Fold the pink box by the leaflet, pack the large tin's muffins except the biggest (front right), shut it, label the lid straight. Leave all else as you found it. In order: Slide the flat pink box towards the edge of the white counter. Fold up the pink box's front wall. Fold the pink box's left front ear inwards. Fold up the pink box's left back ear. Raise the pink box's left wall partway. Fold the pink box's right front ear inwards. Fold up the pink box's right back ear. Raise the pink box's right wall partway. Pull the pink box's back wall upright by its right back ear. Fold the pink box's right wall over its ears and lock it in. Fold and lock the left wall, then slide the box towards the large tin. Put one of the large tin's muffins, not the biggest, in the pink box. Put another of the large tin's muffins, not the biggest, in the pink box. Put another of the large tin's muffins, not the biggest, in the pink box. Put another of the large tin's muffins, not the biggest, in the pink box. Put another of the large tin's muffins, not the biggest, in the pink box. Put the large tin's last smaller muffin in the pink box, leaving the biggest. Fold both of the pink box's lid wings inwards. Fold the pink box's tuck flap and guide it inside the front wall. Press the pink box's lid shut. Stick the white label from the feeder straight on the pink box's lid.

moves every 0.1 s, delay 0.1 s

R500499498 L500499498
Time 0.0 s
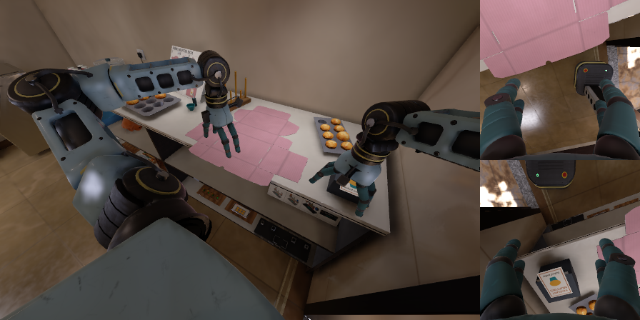C546 R569594311500600500436500576112t519434631i519566631m481566631r481434631e575519237 L486587355500600500564500424112t519566631i519434631m481434631r481566631e418536321 E550546

R500498498 L500498498
R500493498e499495501 L500493498e501495501
R500487499e499489501 L500487499e501488501
R500479499e500481501 L500479499e501480501
R500473498e500476501 L500473498e500475501
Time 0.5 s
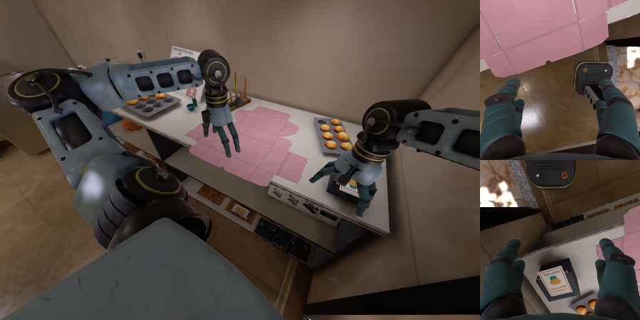C546 R569594311500600500436500576112t519434631i519566631m481566631r481434631e575518237 L486586355500600500564500424112t519566631i519434631m481434631r481566631e418535321 E550546

R500467498e499472500 L500466498e501473501
R500468498e499472500 L500467498e501474501
R500470498e499473501 L500469499e501474501
R500472498e500474501 L499472499e500474501
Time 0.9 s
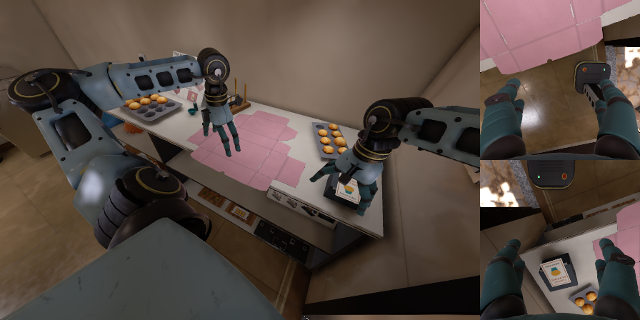C546 R569593311500600500436500576112t519434631i519566631m481566631r481434631e575519236 L486585355500600500564500424112t519566631i519434631m481434631r481566631e418536321 E550546

R500472498e500474501 L499472499e500473501
R500472498e500474501 L500472498e500473501
R499471498e499474501 L500471498e501473501
R499473498e499475502 L500472498e501474501
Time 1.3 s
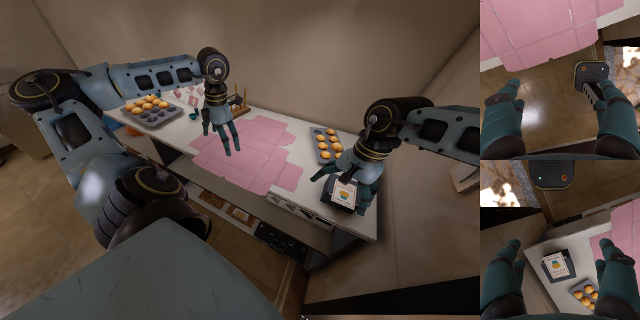C546 R569593311500600500436500576112t519434631i519566631m481566631r481434631e575519236 L486585355500600500565500424112t519566631i519434631m481434631r481566631e418537321 E550546

R500473498e499475502 L500473498e500474501
R500473499e499475502 L500473498e500474501
R500472499e500474501 L500472498e500474501
R500472498e500473501 L500471498e500473501
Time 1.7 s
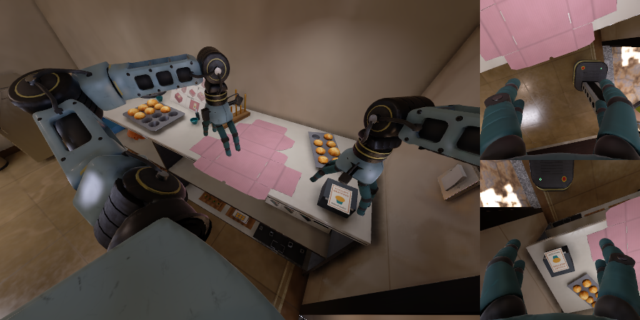C546 R569593311500600500436500576112t519434631i519566631m481566631r481434631e575519236 L486585355500600500564500424112t519566631i519434631m481434631r481566631e418537321 E550546

R500472498e500473501 L500471498e500472501
R500471498e499473501 L500471498e501471501
R500473498e499474502 L499473498e500472500
R500477498e500475502 L499477499e500473500
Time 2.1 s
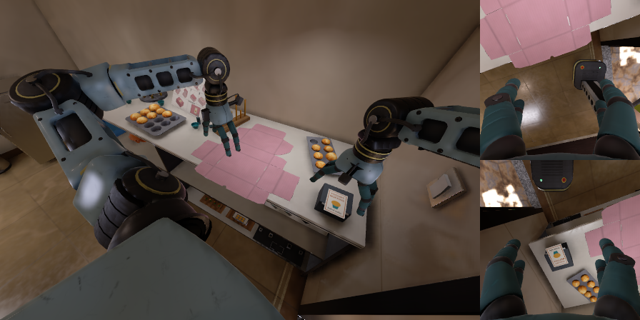C546 R569593311500600500436500576112t519434631i519566631m481566631r481434631e575519236 L486585355500600500564500424112t519566631i519434631m481434631r481566631e418537321 E550546

R499484498e500482502 L500484499e500479500
hold
L500496498
hold
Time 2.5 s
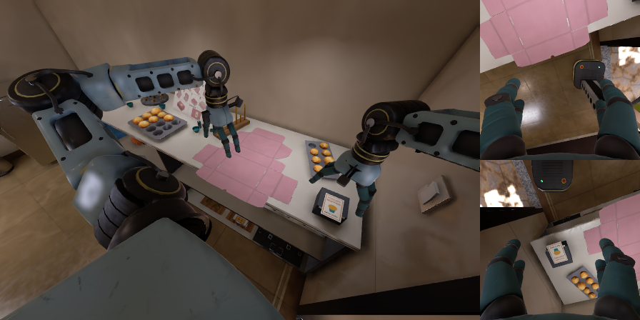C546 R569595311500600500436500576112t519434631i519566631m481566631r481434631e575519237 L486587355500600500564500424112t519566631i519434631m481434631r481566631e418536321 E550546

hold
hold
hold
B501505502
B502512506
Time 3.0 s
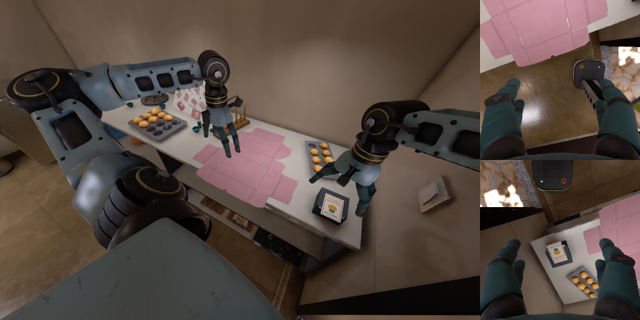C546 R569594311500600500436500576112t519434631i519566631m481566631r481434631e575519237 L486586355500600500564500424112t519566631i519434631m481434631r481566631e417536321 E550546

B503519510
B503525513
B504532516
R498499500 B505538519
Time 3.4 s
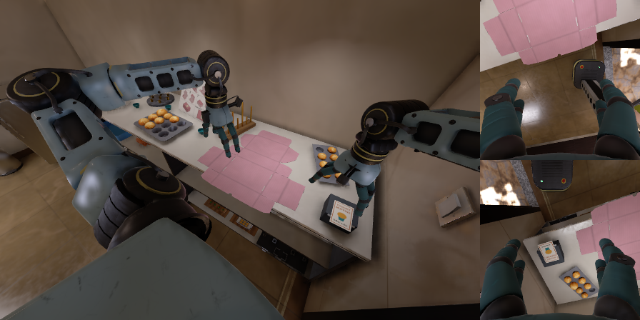C546 R569594311500600500436500576112t519434631i519566631m481566631r481434631e575520236 L486587355500600500565500424112t519566631i519434631m481434631r481566631e418536320 E550546

B506543522
B506548525
B506551526
B507554527
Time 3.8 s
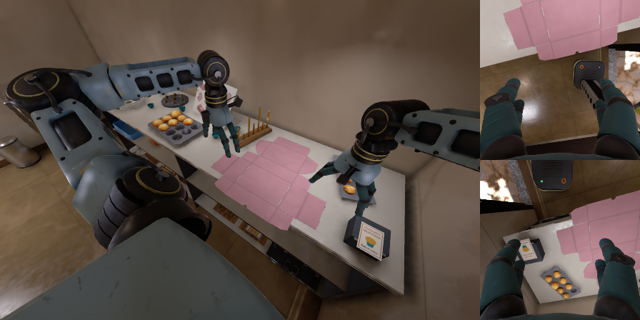C546 R569594311500600500436500576112t519434631i519566631m481566631r481434631e576519234 L486587355500600500564500424112t519566631i519434631m481434631r481566631e419536319 E550546

B507556528
B507557529
B507556529
B507555529
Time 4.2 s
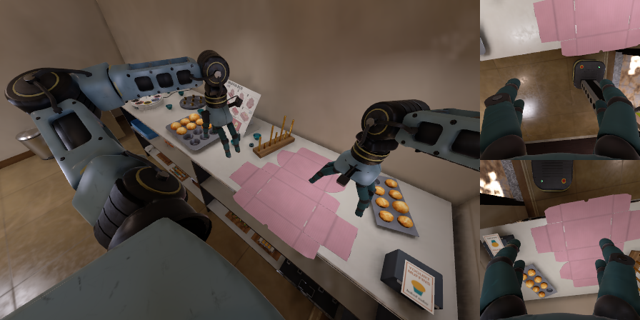C546 R569594311500600500436500576112t519434631i519566631m481566631r481434631e577519233 L486587355500600500565500424112t519566631i519434631m481434631r481566631e420536318 E550546

B506554528
B506551526
B506547524
B506543522
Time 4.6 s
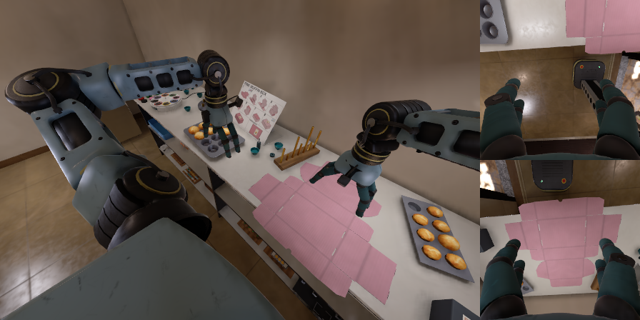C546 R569594310500600500436500576112t519434631i519566631m481566631r481434631e577519233 L486587355500600500564500424112t519566631i519434631m481434631r481566631e420536318 E550546

B505538519
B504532516
B504525513
B503519510
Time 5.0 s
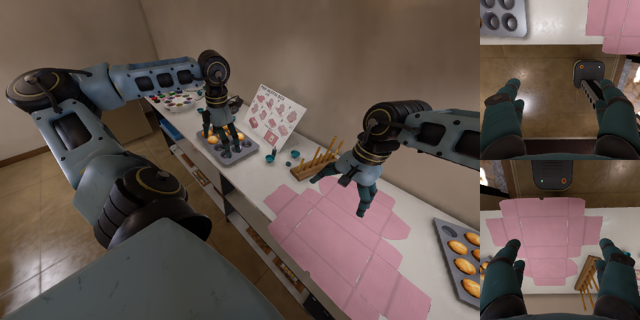C546 R570594310500600499436500576112t519434631i519566631m481566631r481434631e577519234 L486587354500600499564500424112t519566631i519434631m481434631r481566631e419536318 E550546

B502512506
hold
hold
hold
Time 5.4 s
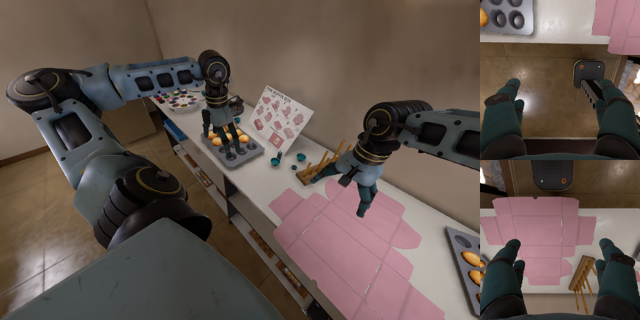C546 R570594310500600500436500576112t519434631i519566631m481566631r481434631e576519235 L486587354500600500564500424112t519566631i519434631m481434631r481566631e418536319 E550546

E491503
E467509
E435519
E408527
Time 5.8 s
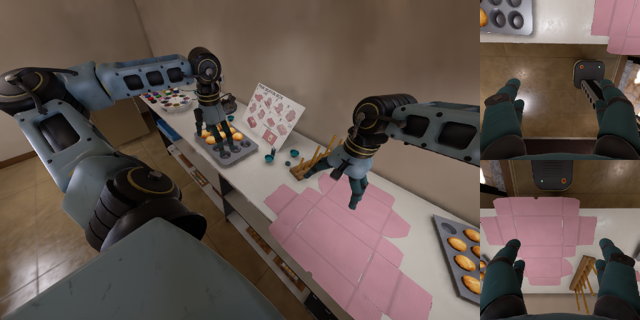C547 R563594316500600500430500572112t519434631i519566631m481566631r481434631e574519242 L477586354500600500570500428112t519566631i519434631m481434631r481566631e411536315 E546547

E397530
E408527
E437518
hold
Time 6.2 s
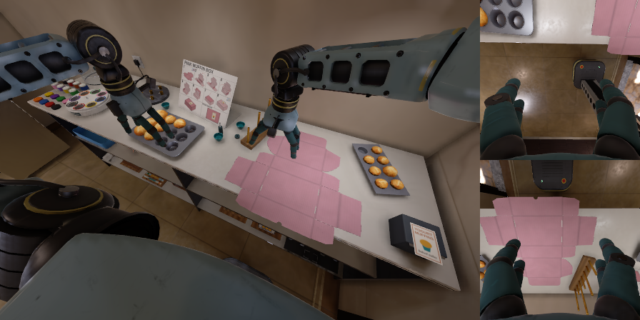C555 R521591335500600500406500535112t519434631i519566631m481566631r481434631e563516273 L427584333500600500594500465112t519566631i519434631m481434631r481566631e384533269 E521554

hold
hold
hold
hold
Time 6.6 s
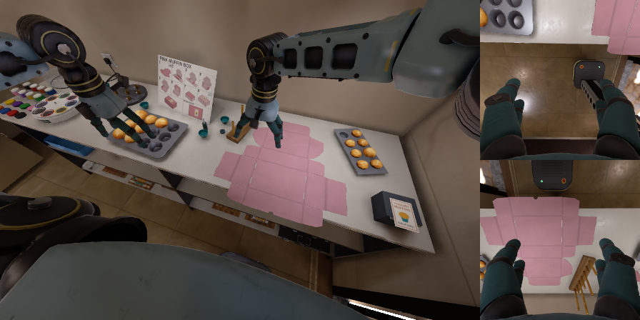C555 R516591336500600500405500531112t519434631i519566631m481566631r481434631e561516276 L422584330500600500595500469112t519566631i519434631m481434631r481566631e383533264 E518555

hold
hold
R499500498500499501500
R491503496499496505500
R479508493498491511500
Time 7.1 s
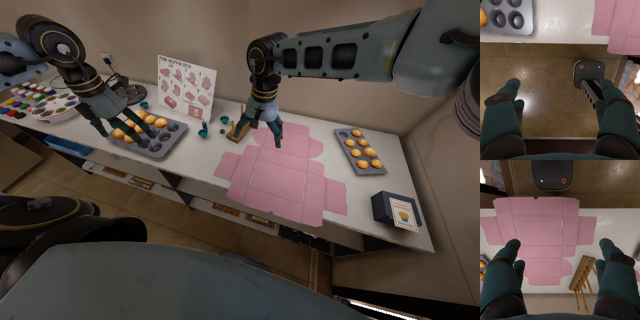C555 R516591336500600500405500530112t519434631i519566631m481566631r481434631e561516277 L422583329500600500595500469112t519566631i519434631m481434631r481566631e382533264 E518555

R465512490497486520500
R451513487496481528500e510525512
R438510485498478537500e514531513
R429503485501476546500e516538514
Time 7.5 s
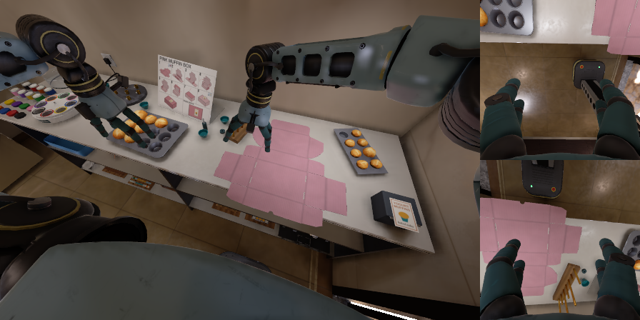C555 R506595334482598495403484518112t519434631i519566631m481566631r481434631e563521279 L422583329500600500595500469112t519566631i519434631m481434631r481566631e382533264 E518555

R424492488506478554500e521547514
R427478496512483560500e525555512
R437464510519492563500e525563510
R456454527525503562500e527569505
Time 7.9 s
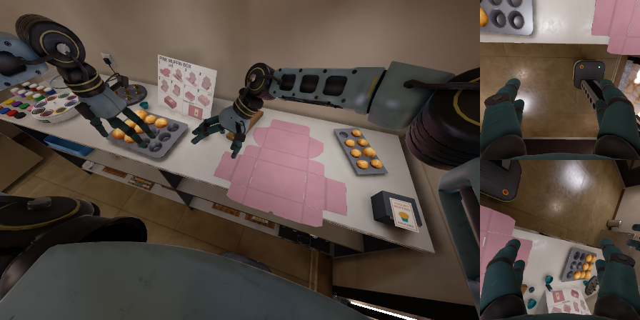C555 R481593330436576488425435493112t519434631i519566631m481566631r481434631e569534283 L422583329500600500595500469112t519566631i519434631m481434631r481566631e383533264 E518555

R481452547529517558500e526576498
R513459567530531551500e526580490
R547476583529545539500e525581482
R580498592525555524500e522579475
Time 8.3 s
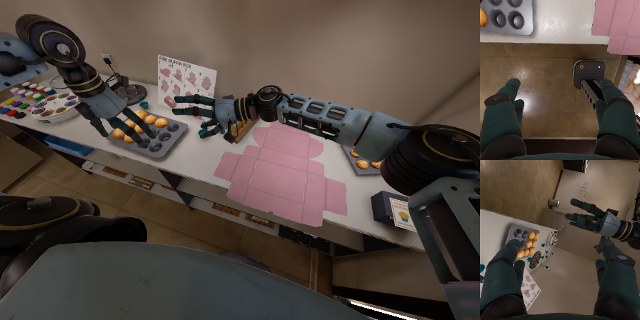C555 R469577343403520511477407472112t519434631i519566631m481566631r481434631e577556283 L422583329500600500595500469112t519566631i519434631m481434631r481566631e382533264 E518555

R608522592518562507500e519573469
R630543584510563492500e516566465
R645561568501560479500e513557464
R652574547491554469500e510549464
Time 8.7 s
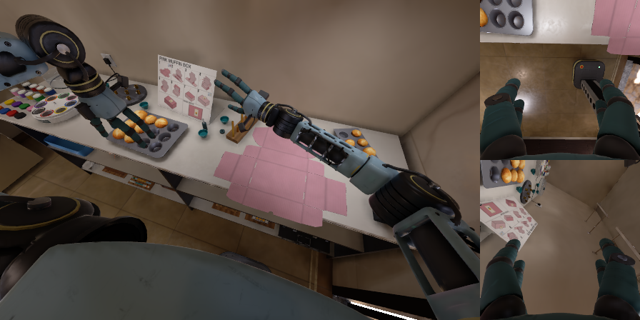C555 R498579374427495568473411464112t519434631i519566631m481566631r481434631e585579275 L422583329500600500595500469112t519566631i519434631m481434631r481566631e382533264 E518555

R651583523482545464500e508542465
R644588500474535462500e506536467
R631590478468524464500e504531468
R616587461464514468500e504526470
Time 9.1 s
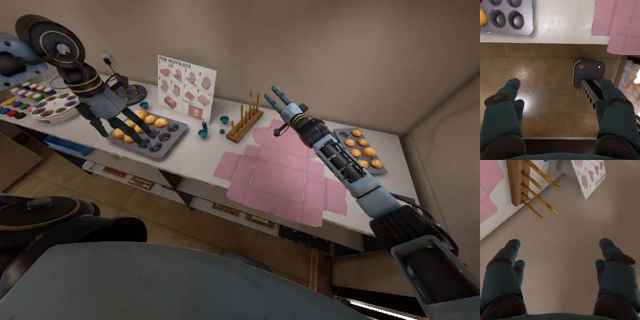C555 R547604387475524594431427501112t519434631i519566631m481566631r481434631e589592264 L422583329500600500595500469112t519566631i519434631m481434631r481566631e382533264 E518555

R598581449463506474500e503522473
R581573442465499480500e503518475
R564562441468495486500e503514478
R550551444473493490500e503511481
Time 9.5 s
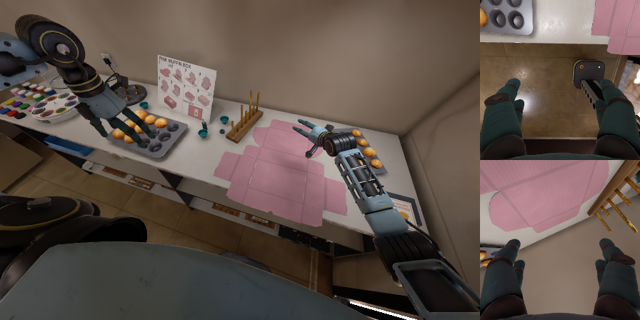C555 R582632373499562578414460531112t519434631i519566631m481566631r481434631e591600254 L422583330500600500595500469112t519566631i519434631m481434631r481566631e382533264 E518555

R538540451478492493500e502508485
R527529461483493496500e501506489
R517519473488495498500e501503494
R510510484493497499500e500502498
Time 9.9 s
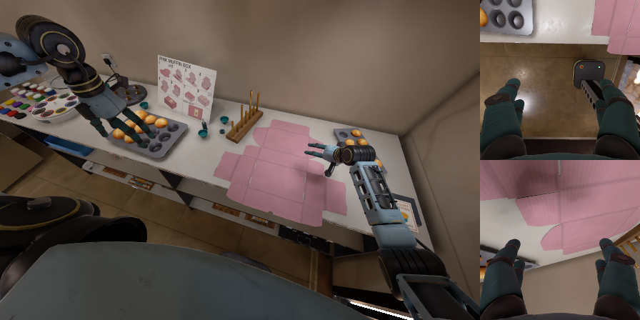C555 R597648356500582558408477532112t519434631i519566631m481566631r481434631e592604247 L422584330500600500595500469112t519566631i519434631m481434631r481566631e382533264 E518555

hold
hold
hold
hold
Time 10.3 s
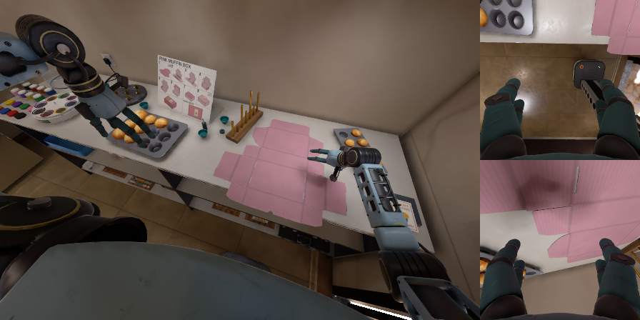C555 R598650353499584554407479531112t519434631i519566631m481566631r481434631e592604247 L422583330500600500595500469112t519566631i519434631m481434631r481566631e382533264 E518555

hold
hold
R500499498
hold
R500499498
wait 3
L506502500500500497500
L518506503500500491500
L535511508500500483500
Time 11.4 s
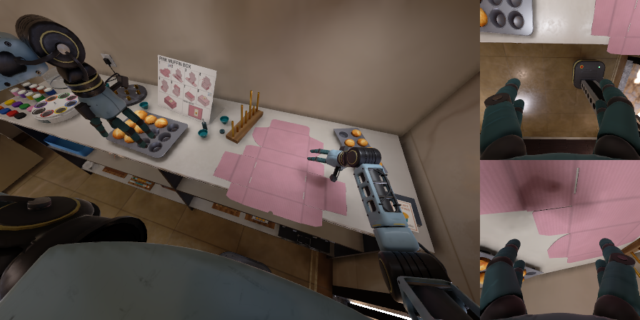C555 R598650353499584554407479531112t519434631i519566631m481566631r481434631e592604247 L422584330501600500595499469112t519566631i519434631m481434631r481566631e382533264 E518555

L554514513500498474500e501515520
L573514518499496464500e502519525
L590510522498492455500
L602503526495486447500
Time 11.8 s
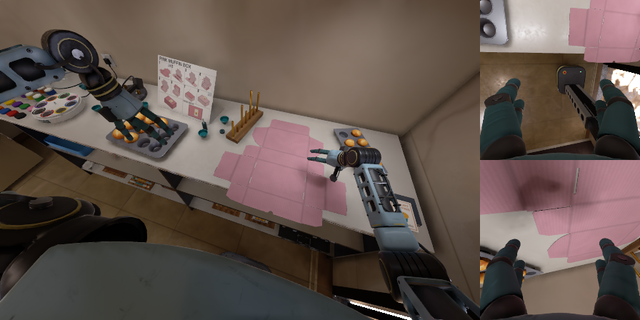C555 R598650353499584554407479531112t519434631i519566631m481566631r481434631e592604247 L441589335531595499591470471112t519566631i519434631m481434631r481566631e382540272 E518555

L607494532490478441500
R500499498 L603486540484470437500
L592483552477461436500
L574489564469452438500
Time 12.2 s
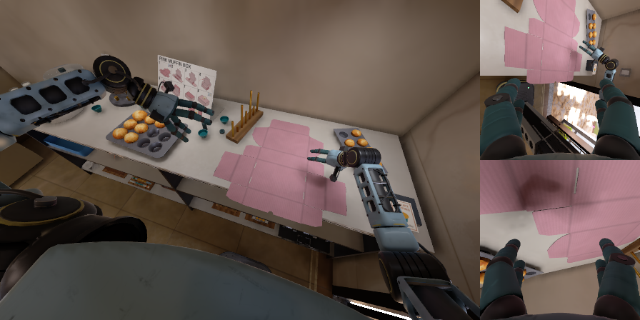C555 R598650353499584554407479531112t519434631i519566631m481566631r481434631e592604247 L472587344576564502564424492112t519566631i519434631m481434631r481566631e384550281 E518555

L553508574460445443500
L533537577451440451500
L516572569443438460500
L507602552437439469500e540567507
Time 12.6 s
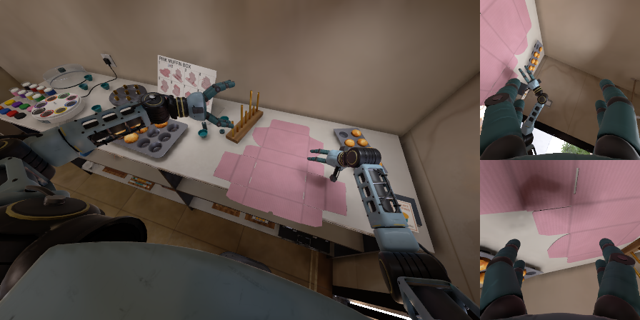C555 R598650353499584554407479531112t519434631i519566631m481566631r481434631e592604246 L494589370589511543486416552112t519566631i519434631m481434631r481566631e395574291 E518555

L504615531435442477500e545564503
L507608514437448484500e550557503
L512586502442455488500e554548505
L519562493448462492500e556538508
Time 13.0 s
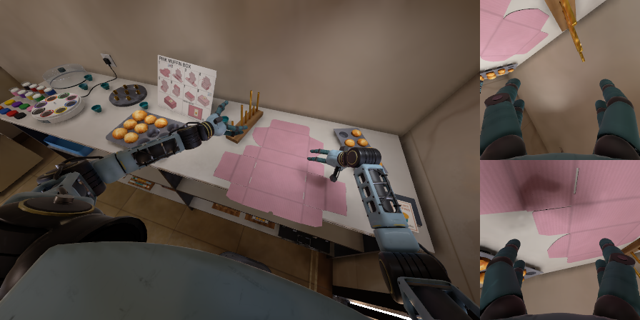C555 R598650353499584554407479531112t519434631i519566631m481566631r481434631e592604246 L495619383560529575434466566112t519566631i519434631m481434631r481566631e405589292 E518555

L525544484453470494500e555530509
L529531475457477495500e552522509
L530522469462484496500e547516507
L528514468467490497500e540511506
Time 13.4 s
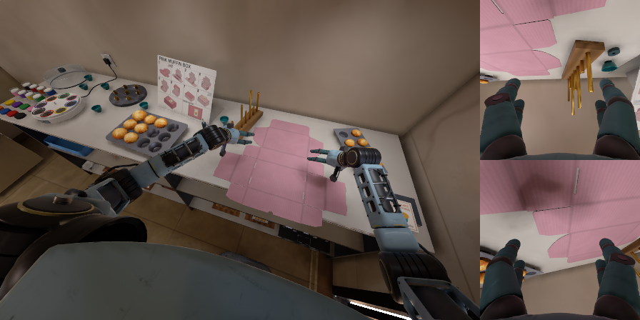C555 R598650353499584554407479531112t519434631i519566631m481566631r481434631e591604246 L501637380536565567411505545112t519566631i519434631m481434631r481566631e422600294 E518555

L523509471474494499500e532507505
L517505478482497499500e523504504
L510502486490499500500
hold
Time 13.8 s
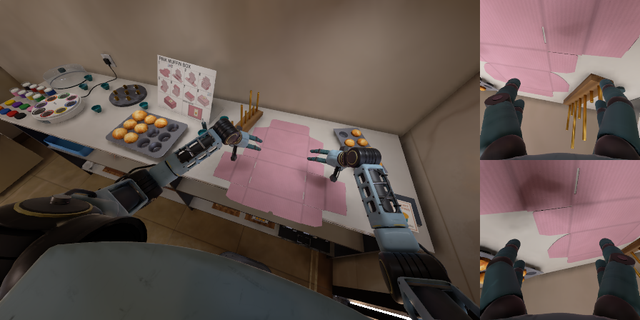C555 R598650353499584554407479531112t519434631i519566631m481566631r481434631e591604246 L509642371533582546407519532112t519566631i519434631m481434631r481566631e433604295 E518555

L501500497
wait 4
L499499499
L498499498
hold
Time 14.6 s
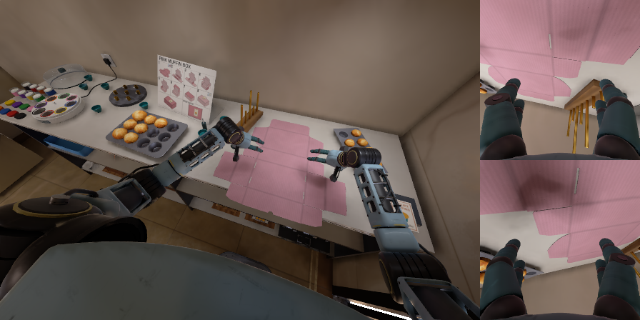C555 R598650353499584554407479531112t519434631i519566631m481566631r481434631e591604246 L510642369533584543407520531112t519566631i519434631m481434631r481566631e434604296 E518555

hold
L499499499
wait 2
R500503499t500507500i500493500m500493500r500507500 L501505503t500493500i500507500m500507500r500493500
R500506499t500512500i500488500m500488500r500512500 L502510506t500488500i500512500m500512500r500488500
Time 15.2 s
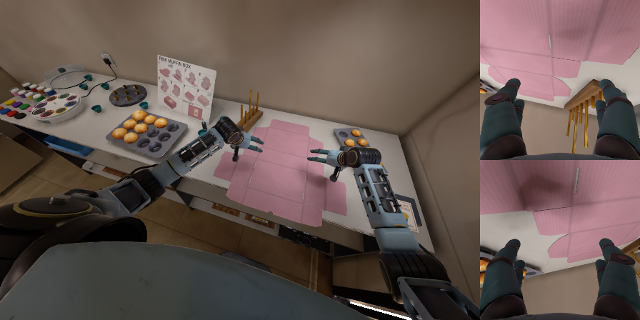C555 R598650353499584554407479531112t519434631i519566631m481566631r481434631e591604246 L510642369533584543407520531112t519566631i519434631m481434631r481566631e434604295 E518555

R500509499t500511500i500489500m500488500r500511500 L503515509t500488500i500512500m500512500r500488500
R500509499t500511500i500489500m500489500r500511500 L504516510t500489500i500511500m500511500r500489500
R500510499t500502500i500497500m500497500r500503500 L504516510t500498500i500503500m500503500r500497500
R500510499t500502500i500497500m500498500r500503500 L504516510t500498500i500503500m500503500r500497500
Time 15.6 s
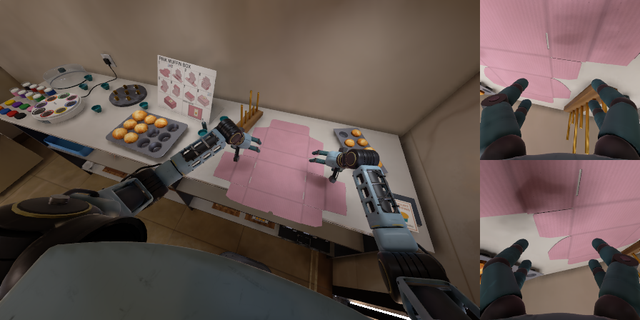C555 R598652353499584554407479531090t519447631i519554631m481553631r481446631e591605246 L511646372533584543407521531090t519552631i519447631m481447631r481553631e436604296 E518555

R500510499i500499500r500501500 L504516510i500501500m500501500r500499500
R500509498t500502500i500497500m500497500r500503500 L503516510t500497500i500503500m500503500r500497500
R500509499t500503500 L504516510
R500509499t500502500i500497500m500497500r500503500 L504516510501500499500i500503500m500503500r500497500
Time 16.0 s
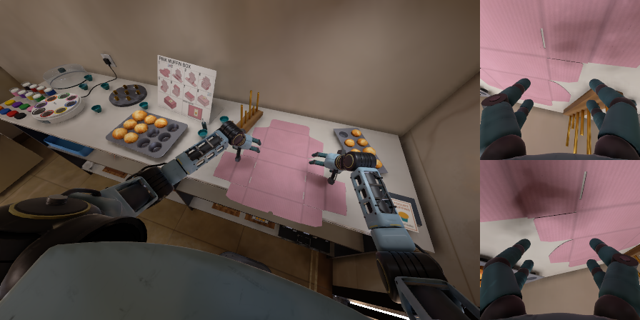C555 R598656353499584554407479531085t519450631i519550631m481551631r481450631e590605246 L513653376533584543407521531084t519550631i519450631m481450631r481550631e441603298 E518555

R500510499i500499500r500501500 L504517509t500501500i500499500m500499500r500501500
R500510499t500502500i500497500m500497500r500503500 L504517509t500498500i500503500m500503500r500497500
R500511498t500499500i500501500m500501500r500499500 L503517509t500500499i500501500m500501500r500499500
R500513498t500502500i500497500m500497500r500503500 L503517507t500498500i500503500m500503500r500497500
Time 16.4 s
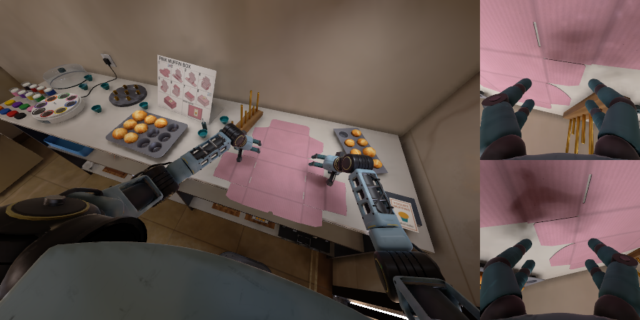C555 R598659353499584554407479531080t519452631i519548631m481548631r481452631e589605247 L514658379534584543407521531081t519548631i519451631m481451631r481549631e445603299 E518555

R500516499501501500500t500499500i500501500m500501500r500499500 L501519504t500501500i500499500m500499500r500501500
R499517499 L500519501i500499500m500499500r500501500
R499513499t500499500i500501500r500499500 L499514500
hold
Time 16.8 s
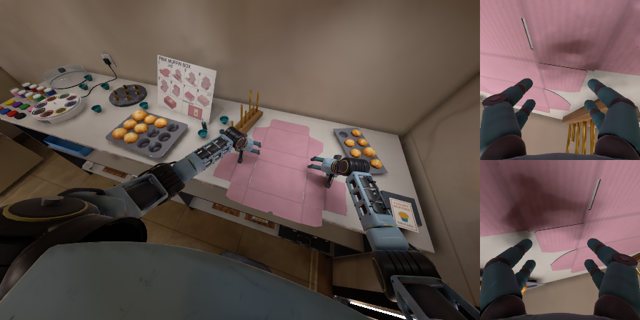C555 R598664353499584555407479531081t519451631i519548631m481548631r481452631e588605247 L515664381534584543407521531081t519549631i519452631m481452631r481548631e448602299 E518555

hold
hold
hold
R496502497 L502501495
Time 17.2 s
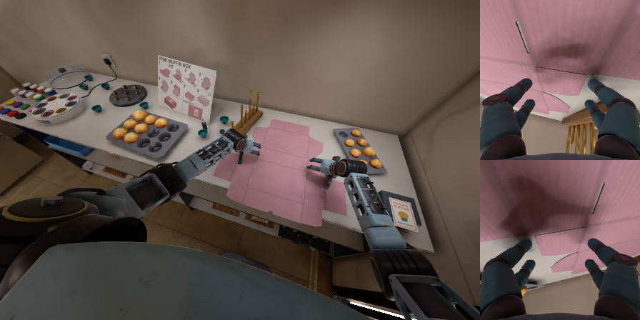C555 R599666353500584555407479531081t518451631i519549631m481549631r481451631e588605248 L515666381533584543407521531081t518548631i519451631m481451631r481549631e449602300 E518555

R492502495 L503501491
R488502488496499502500 L500501484496501500500
R485502481493498503500t502501500 L494502479492501502500t501499500
R484502476489498504500t502502500 L489502475489502503500
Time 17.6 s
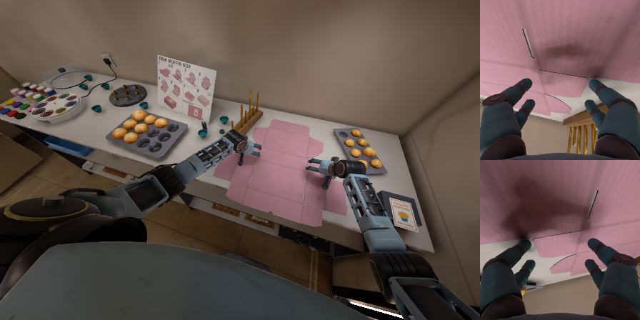C555 R596666351499585553407480531082t517450631i519549631m481549631r481451631e588606247 L515666378533585542407520532082t518549631i519451631m481451631r481549631e448603298 E518555

R484503474488497505500 L486502473487503504500
R484503472487497506500 L484502472487503504500t502500500
R483503472486497506500 L484502472486503504500
R483503471486498506500 L484503472486503504500
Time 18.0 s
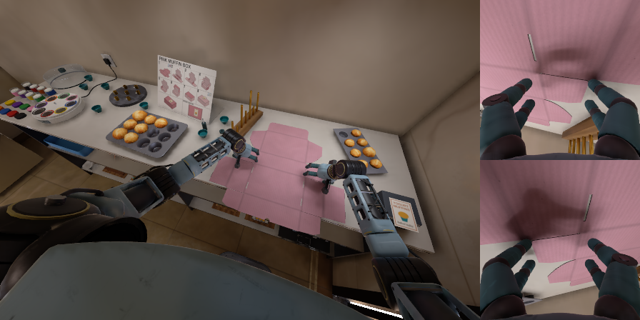C555 R591666343494591542407480531081t518451631i519549631m481549631r481451631e589607244 L511666370530591530407520532081t519549631i519451631m481451631r481549631e444604298 E518555

R484501473487498505500 L485501473486503504500
R490491481491498504500 L488491482
R496481490494499503500t501501500 L491481489t500499501i500505500m500505500r500495500
R494480495496500501500 L495481479500500501500i500511500m500511500r500489500
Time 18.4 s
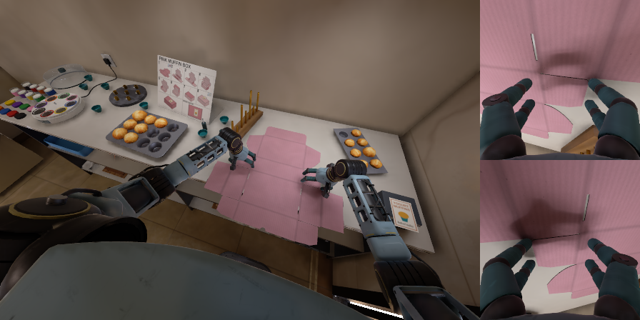C555 R587665335489595530407480531081t519452631i519549631m481549631r481451631e589607242 L507665363527595517407521532081t520549631i519451631m481452631r481549631e441604297 E518555

R487488496496500499500t499500500 L496490460503500501500t499500500i500511500m500511500r500489500
R480496495496500497500t499499500 L497499443505499502500t499501500i500511500m500511500r500489500
R477499494496499497500 L497503435507499502500t499499500i500501500m500501500r500499500
R476501494495499497500 L497505433507499502500t500496500i500501500m500501500r500499500
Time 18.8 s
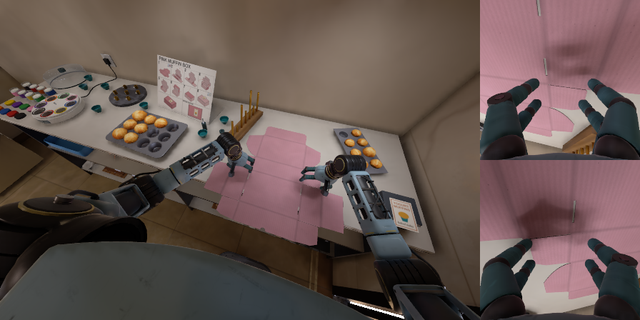C555 R583662334490596525407482532081t519452631i519549631m481549631r481451631e589607243 L505662351525595520407518532069t519549631i519463631m481463631r481537631e433606292 E518555

R476502494495499497500 L498506433507500502500t500490500i500505500m500505500r500495500
R476502494495500497500 L498506434507500502500t500489500i500505500m500505500r500495500
R476502495495500497500 L499505434507500502500t500489500i500505500m500505500r500495500
R476501494495500497500 L498505434507499502500t500499499i500504499m500504499r500496499
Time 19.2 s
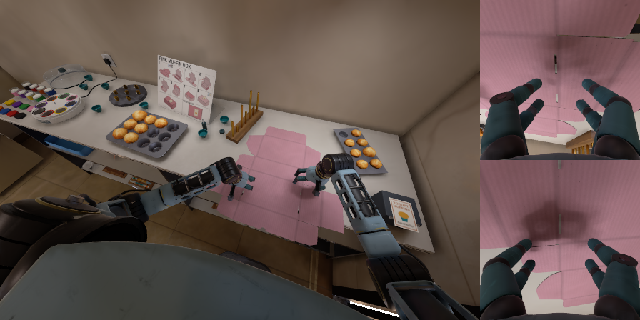C555 R575663332493598520406487532081t519451631i519549631m481549631r481451631e587608245 L505664330522593529406512533056t519538632i519466632m481466632r481534632e425610281 E518555

R476501494495500497500 L498505433507499502500t500499499i500506499m500506499r500494499
R476501494495499497500 L498505434507499502500t500499500i500502500m500502500r500498500e490506463
R476502494496499497500 L498506434507500502500t500496500i500503500m500503500r500498500
R476502494495499497500 L498505434507500502500t500495500i500498500m500498500r500502500
